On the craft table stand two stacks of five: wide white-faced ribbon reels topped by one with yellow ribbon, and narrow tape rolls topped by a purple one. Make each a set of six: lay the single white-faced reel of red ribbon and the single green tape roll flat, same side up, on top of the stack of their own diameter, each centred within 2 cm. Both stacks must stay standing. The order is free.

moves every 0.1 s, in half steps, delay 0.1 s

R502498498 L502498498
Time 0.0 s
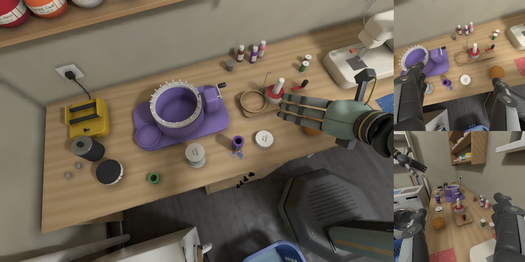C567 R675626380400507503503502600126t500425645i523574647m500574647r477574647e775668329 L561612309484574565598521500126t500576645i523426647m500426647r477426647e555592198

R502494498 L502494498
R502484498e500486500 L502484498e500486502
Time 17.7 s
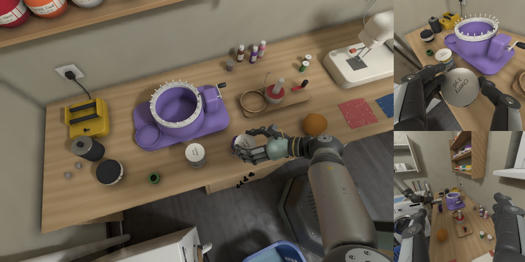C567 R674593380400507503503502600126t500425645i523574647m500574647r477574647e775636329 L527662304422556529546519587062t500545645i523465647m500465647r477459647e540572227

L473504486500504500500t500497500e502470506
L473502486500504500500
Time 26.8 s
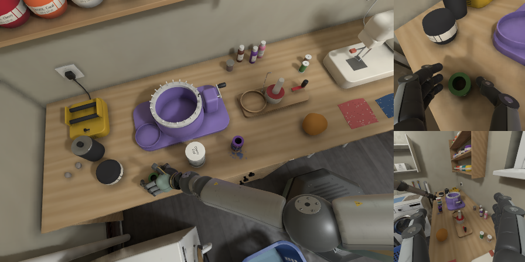C567 R674593380400507503503502600126t500425645i523574647m500574647r477574647e775636329 L438703283427565520546527584064t500542645i523460647m500461647r477460646e544606244

Lt500490500i500510500m500510500r500510501
Lt500488500i500512500m500511500r500511501
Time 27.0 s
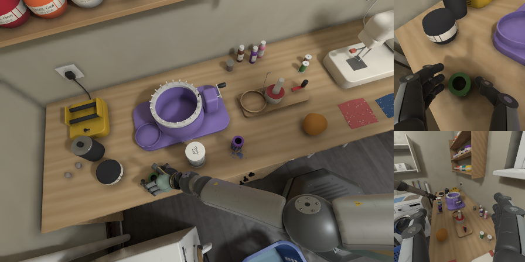C567 R674593380400507503503502600126t500425645i523574647m500574647r477574647e775636329 L438703283427565520546527584057t500539645i523464647m500464647r477464646e544606244

Lt500488500i500511500m500511500r500511500
Lt500496499i500502499m500502499r500502499
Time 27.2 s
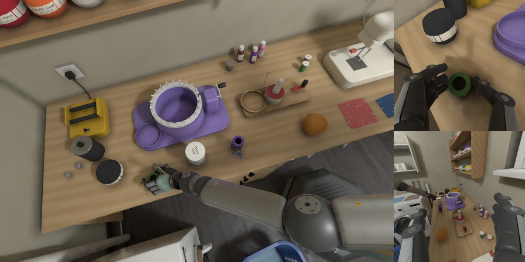C567 R674593380400507503503502600126t500425645i523574647m500574647r477574647e775636329 L438703283427565520546527584041t500531645i523472647m500472647r477472647e544606244

Lt500499500i500502500m500501500r500502500
Li500503500m500502500
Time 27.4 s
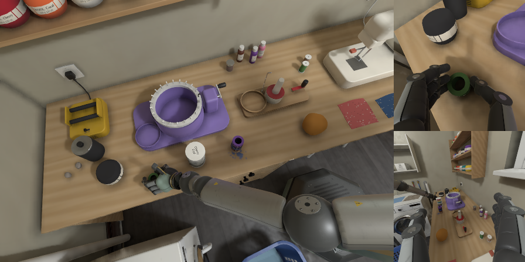C567 R674593380400507503503502600126t500425645i523574647m500574647r477574647e775636329 L438703283427565520546527584039t500529645i523473647m500473646r477472647e544606244

Lt500495499i500504500m500503500r500504500
Lt500490498i500505499m500505499r500505499
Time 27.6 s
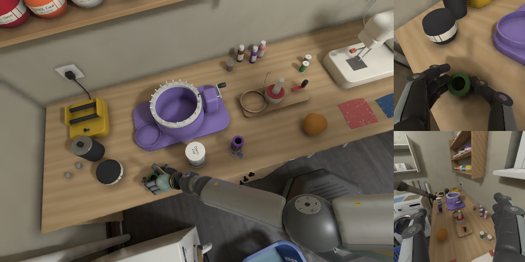C567 R674593380400507503503502600126t500425645i523574647m500574647r477574647e775636329 L438703283427565520546527584038t500530645i523475647m500474647r477473647e544606244

Lt500487496i500505498m500505498r500506498
Lt500489497m500504499r500507498
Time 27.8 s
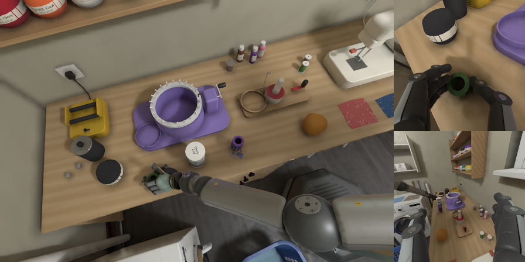C567 R674593380400507503503502600126t500425645i523574647m500574647r477574647e775636329 L438703283427565520546527584033t500527645i523477646m500477646r477472647e544606244

L502490498i500503499m500504499r500510497
L504478498t500492498m500505499r500511497
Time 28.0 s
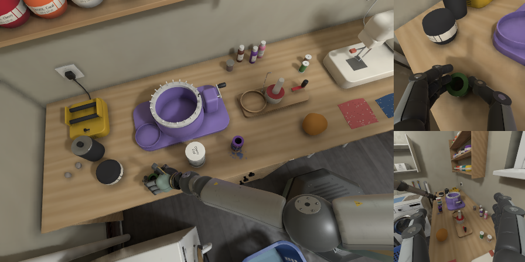C567 R674593380400507503503502600126t500425645i523574647m500574647r477574647e775636329 L438703283427565520546527584031t500525644i523480645m500477646r477471647e544606244

L504460498
L506444498r500511498
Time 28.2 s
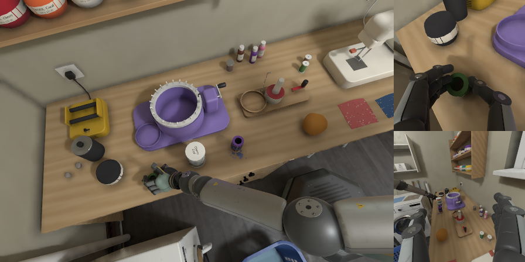C567 R674593380400507503503502600126t500425645i523574647m500574647r477574647e775636329 L438699283426565520546527584031t500525644i523481645m500477646r477472647e543602241

L506426498
L508410499
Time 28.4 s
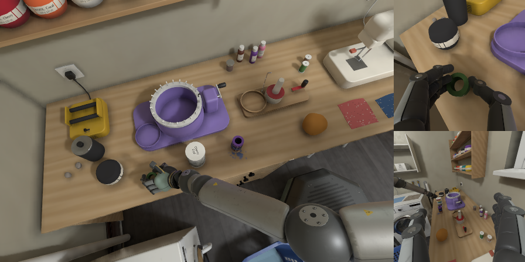C567 R674593380400507503503502600126t500425645i523574647m500574647r477574647e775636329 L438691283426565519546527585031t500525644i523481645m500477646r477472647e541594238

L510400499500502500500t500495499i500499500m500503499r500509498
L510390499500504500500i500499501
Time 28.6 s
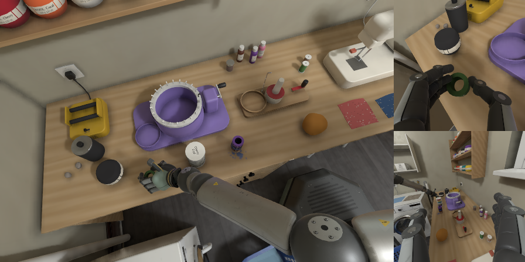C567 R674593380400507503503502600126t500425645i523574647m500574647r477574647e775636329 L439681283426565520546527584031t500526644i523481645m500477646r477472647e540584233

L520396504500506500500t500493499
L535398513500506500500t500492498i500501500r500510498
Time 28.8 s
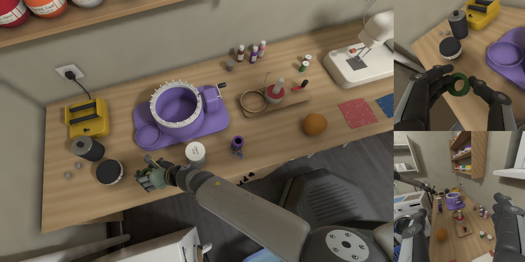C567 R674593380400507503503502600126t500425645i523574647m500574647r477574647e775636329 L441670283427565521548527583031t500526644i523480646m500478646r477472647e540574230

L556414524500508500500e511426467
L575436536500508498500i500501500
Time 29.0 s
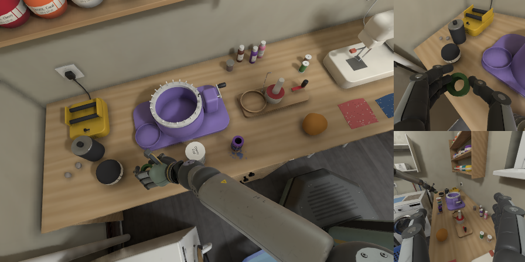C567 R674593380400507503503502600126t500425645i523574647m500574647r477574647e775636329 L444662285427564522549528582031t500526645i523480646m500478646r477472647e540569228

L587462543500508498500t500493498r500509498
L593482547500508500500i500499500
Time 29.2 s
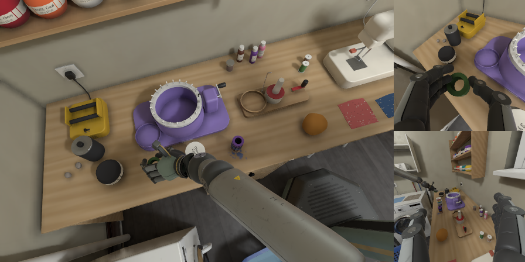C567 R675593380400507503503502600126t500425645i523574647m500574647r477574647e775635329 L456656290428565525553527580031t500526645i523481646m500478646r477472647e542559223

L592496549500508500500
L594502552500508500500t500494499
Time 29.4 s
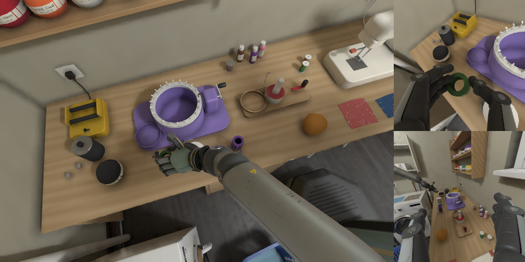C567 R674593380400507503503502600126t500425645i523574647m500574647r477574647e775635329 L466655296429565527555528579031t500526645i523480645m500478646r477472647e543557223

L594510550500508500500
L596516550502508500500
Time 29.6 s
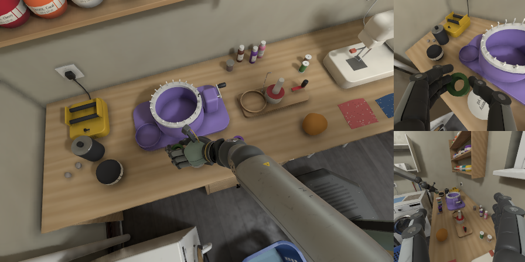C567 R674593380400507503503502600126t500425645i523574647m500574647r477574647e775635329 L473656300429565529557528577031t500526645i523480645m500478646r477472647e543557223

L595524548502508500500t500493498
L593530547500508500500
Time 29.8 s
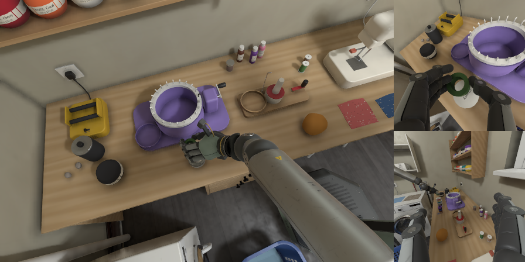C567 R674593380400507503503502600126t500425645i523574647m500574647r477574647e775635329 L484658305430564531559527576031t500526645i523480645m500478646r477472647e543558223

L589532545500508498500
L583532543500506498500
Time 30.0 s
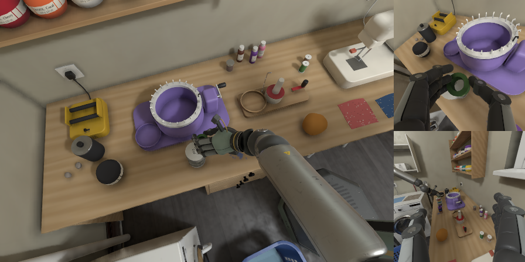C567 R674593380400507503503502600126t500425645i523574647m500574647r477574647e775635329 L496662312432565534562527574031t500526645i523480645m500478646r477472647e541564226

L571528538500504500500
L562526531500504500500
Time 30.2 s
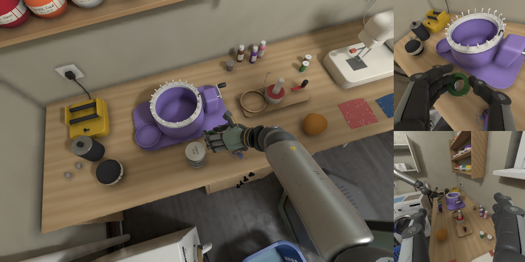C567 R674593380400507503503502600126t500425645i523574647m500574647r477574647e775635329 L504666316432565535563527573031t500526645i523480645m500478646r477472647e540569228

L546518522
L533510515500502500500
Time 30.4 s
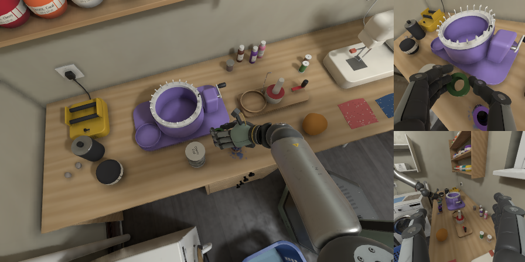C567 R674593380400507503503502600126t500425645i523574647m500574647r477574647e775635329 L509668319433565535564527572031t500526645i523480645m500478646r477472647e540572230

L521506510
L512502505
